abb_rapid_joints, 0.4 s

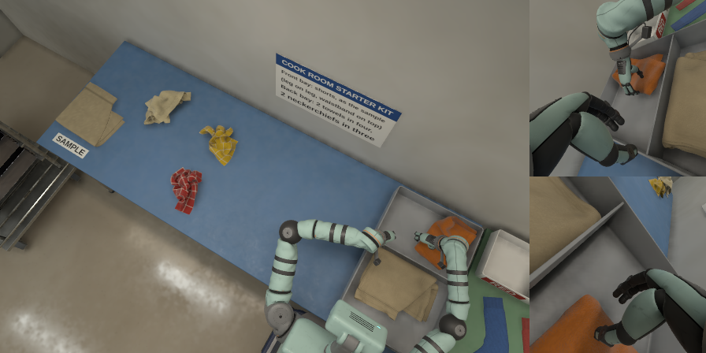R joints 102 47 -57 57 127 -97 -23, 700 -161 67, 10 -20 -97, 17 97 -18, 47, tips 13 10 105, 18 69 105, 3 69 105. L joints 120 52 -63 96 114 -92 66, 577 15 203, 0 0 -100, -82 57 0, 31, tips 13 -17 104, 17 -61 105, 3 -61 105. Torso joints 101. Base. Camera 120 240 1707, 28 20 -94, 52 -86 -2
T_ROB_R: MoveAbsJ [101.7,47.5,-56.7,56.8,127.3,-96.5,-22.8], vmax, fine, tool0;
T_ROB_R: g_MoveTo 46.7;
T_ROB_R: Set_thumb [12.8,9.7,104.5];
T_ROB_R: Set_index [17.8,68.9,105.0];
T_ROB_R: Set_middle [3.2,69.2,105.4];
T_ROB_L: MoveAbsJ [120.1,52.4,-62.8,95.6,113.7,-92.2,66.2], vmax, fine, tool0;
T_ROB_L: g_MoveTo 31.3;
T_ROB_L: Set_thumb [12.7,-17.1,104.1];
T_ROB_L: Set_index [17.4,-60.7,104.8];
T_ROB_L: Set_middle [3.3,-61.3,105.1];
Set_torso [101.1];
Set_base [0.0,0.0,0.0];

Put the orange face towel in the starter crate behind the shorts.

T_ROB_R: MoveAbsJ [100.4,47.3,-56.6,57.3,126.1,-95.2,-23.4], vmax, fine, tool0;
T_ROB_R: g_MoveTo 47.1;
T_ROB_R: Set_thumb [13.0,9.4,104.5];
T_ROB_R: Set_index [17.7,69.1,105.0];
T_ROB_R: Set_middle [3.3,69.3,105.3];
T_ROB_L: g_MoveTo 31.7;
T_ROB_L: Set_thumb [12.8,-16.9,104.0];
T_ROB_L: Set_index [17.3,-60.6,104.9];
Set_base [0.0,-0.2,0.0];
